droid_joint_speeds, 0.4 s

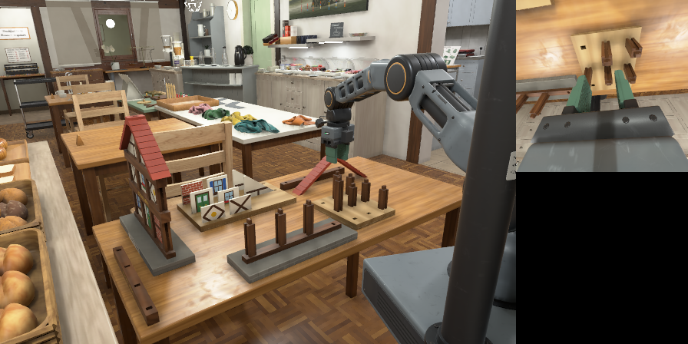R joints -6 52 58 0 70 -20, 654 62 168, 0 0 -100, 44 -90 0, 40. Torso joints 463. Base. Camera -402 496 521, 93 -16 -33, -18 -98 -4

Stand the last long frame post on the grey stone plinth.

[0.02, 0.14, -0.10, -0.01, -0.05, 0.12, 0.58, 0.000, 0.000, 0.000, 0.000]
